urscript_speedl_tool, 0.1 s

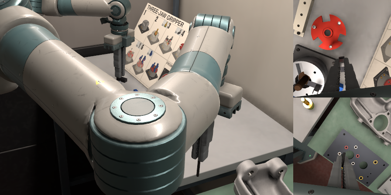R 118 497 673, 0 100 0, 80 0 -59, 4. L -95 660 1405, -1 100 -1, 57 1 82, 11. Base. Camera 735, 1 48 88, 100 -1 0

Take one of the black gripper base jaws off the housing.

speedl(in_tool([0.000, 0.000, 0.000, 0.00, 0.00, 0.00]), a=5) # right
rq_move(255) # right
speedl(in_tool([-0.008, 0.053, 0.117, 0.00, 0.00, 0.00]), a=5) # left
rq_move(254) # left
set_base([0.000, 0.000, 0.00])
